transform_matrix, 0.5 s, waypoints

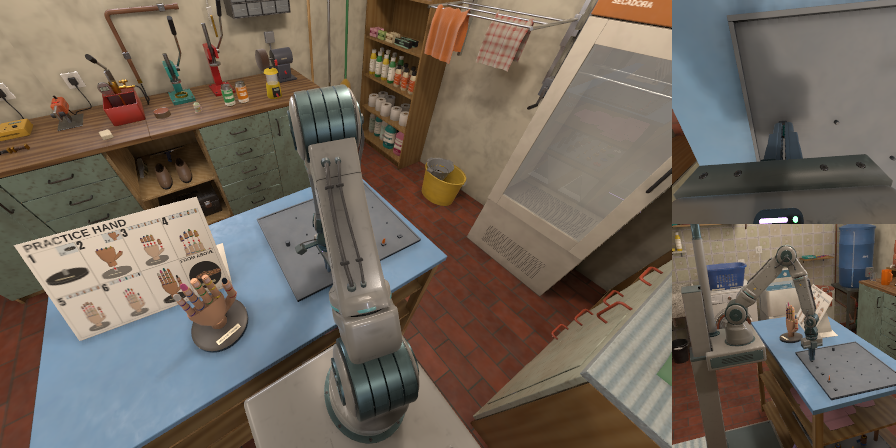R 427 -123 30, 0 0 -100, 100 -2 0, 3. Base. Camera -8 109 776, 58 -35 -74, -51 -86 0
matrix: 0.017 1.000 0.004 0.427 1.000 -0.017 0.002 -0.123 0.002 0.004 -1.000 0.030; gripper: 0.003
base: 0.000 0.000 0.000

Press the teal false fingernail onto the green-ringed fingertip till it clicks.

matrix: 0.017 1.000 0.005 0.426 1.000 -0.017 0.001 -0.120 0.002 0.005 -1.000 0.061; gripper: 0.006
